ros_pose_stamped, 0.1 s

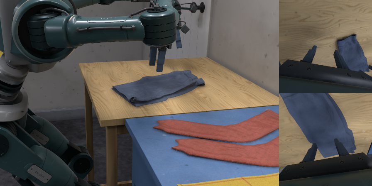R 412 -106 890, -7 5 -100, 5 -100 -6, 58. L 582 99 910, 14 -27 -95, -39 -90 20, 58. Base. Camera 13 -1221 1212, 28 90 -34, 96 -29 2
right_pose: {position: {x: 0.4116, y: -0.1056, z: 0.8898}, orientation: {x: -0.999, y: -0.025, z: 0.034, w: 0.027}}
right_gripper: {position: 0.0577}
left_pose: {position: {x: 0.5822, y: 0.0990, z: 0.9098}, orientation: {x: 0.970, y: -0.189, z: 0.095, w: 0.120}}
left_gripper: {position: 0.0580}
base: {forward: 0.0000, left: 0.0000, turn_left: 0.000}

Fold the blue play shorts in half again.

right_pose: {position: {x: 0.4259, y: -0.1040, z: 0.8889}, orientation: {x: -0.996, y: 0.049, z: 0.054, w: 0.046}}
left_pose: {position: {x: 0.5808, y: 0.0912, z: 0.9064}, orientation: {x: 0.958, y: -0.232, z: 0.104, w: 0.131}}
base: {forward: 0.0000, left: -0.0001, turn_left: 0.000}
